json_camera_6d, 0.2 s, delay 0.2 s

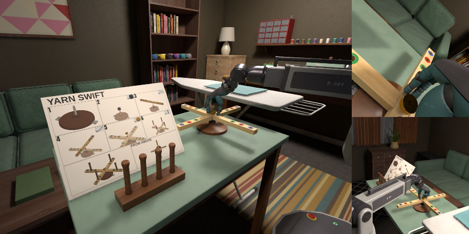R 190 -27 925, 1 93 36, -69 -25 68, 39, tips 15 21 122, 24 74 123, 6 74 123, -8 31 78, -19 32 70. Base. Camera 400, 0 -93 -36
{"arm": {"position": [0.190, -0.027, 0.925], "rotation": [-0.721, 0.253, -0.645, -0.692, -0.250, 0.677], "gripper": 0.039, "thumb": [0.015, 0.021, 0.122], "index": [0.024, 0.074, 0.123], "middle": [0.006, 0.074, 0.123], "ring": [-0.008, 0.031, 0.078], "little": [-0.019, 0.032, 0.070]}, "base": [0.000, 0.000, 0.000]}

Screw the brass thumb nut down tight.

{"arm": {"position": [0.191, -0.029, 0.927], "rotation": [0.036, 0.357, -0.933, -0.999, 0.008, -0.035], "gripper": 0.039, "thumb": [0.015, 0.020, 0.122], "index": [0.024, 0.075, 0.123], "middle": [0.006, 0.074, 0.123], "ring": [-0.008, 0.031, 0.078], "little": [-0.018, 0.032, 0.070]}, "base": [0.000, 0.000, 0.000]}
